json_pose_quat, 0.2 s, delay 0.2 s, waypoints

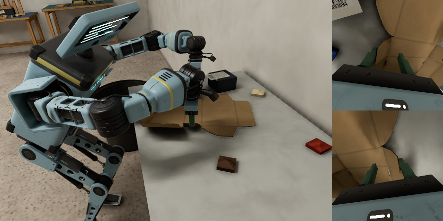R 614 -131 868, 0 27 -96, -2 -96 -27, 60. L 623 160 870, 0 -27 -96, -3 -96 27, 60. Base. Camera 647 -956 1396, -14 85 -51, 99 12 -7
{"right": {"position": [0.614, -0.131, 0.868], "rotation": [0.137, -0.991, 0.010, 0.001], "gripper": 0.060}, "left": {"position": [0.623, 0.160, 0.870], "rotation": [0.137, 0.990, -0.012, 0.002], "gripper": 0.060}, "base": [0.000, 0.000, 0.000]}

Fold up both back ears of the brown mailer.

{"right": {"position": [0.612, -0.156, 0.848], "rotation": [0.168, -0.986, 0.010, 0.002]}, "left": {"position": [0.624, 0.190, 0.850], "rotation": [0.132, 0.991, -0.013, 0.002]}}
